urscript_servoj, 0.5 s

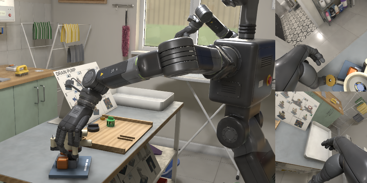R joints 97 51 -59 125 -102 106 -113, 390 -190 370, 0 0 -100, 100 0 0, 96, tips 15 -12 123, 21 106 124, 4 106 125, -13 107 122, -28 104 102. L joints 43 103 -64 102 61 -70 110, 286 660 127, 11 -7 -99, 10 -99 8, 34, tips 9 -21 124, 23 -70 125, 6 -70 126, -10 -40 66, -21 -39 60. Torso joints 367. Base. Camera -451 1283 539, 59 -77 -23, -79 -61 4
servoj([1.6850, 0.8905, -1.0266, 2.1768, -1.7824, 1.8446, -1.9749]) # right
rq_move(0) # right
set_thumb([0.015, -0.012, 0.123]) # right
set_index([0.021, 0.106, 0.124]) # right
set_middle([0.004, 0.106, 0.125]) # right
set_ring([-0.013, 0.107, 0.122]) # right
set_little([-0.028, 0.104, 0.102]) # right
servoj([0.7537, 1.8003, -1.1143, 1.7730, 1.0576, -1.2245, 1.9251]) # left
rq_move(164) # left
set_thumb([0.009, -0.021, 0.124]) # left
set_index([0.023, -0.070, 0.125]) # left
set_middle([0.006, -0.070, 0.126]) # left
set_ring([-0.010, -0.040, 0.066]) # left
set_little([-0.021, -0.039, 0.060]) # left
set_torso([0.367])
set_base([0.000, 0.000, 0.0000])

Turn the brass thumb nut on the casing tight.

servoj([1.6834, 0.8958, -1.0247, 2.1783, -1.7812, 1.8427, -1.9777]) # right
servoj([0.7627, 1.7286, -1.0613, 1.7626, 1.0279, -1.3052, 1.9421]) # left
rq_move(174) # left
set_thumb([0.020, -0.024, 0.125]) # left
set_index([0.023, -0.069, 0.125]) # left
set_ring([-0.010, -0.041, 0.066]) # left
set_base([0.000, 0.000, -0.0004])
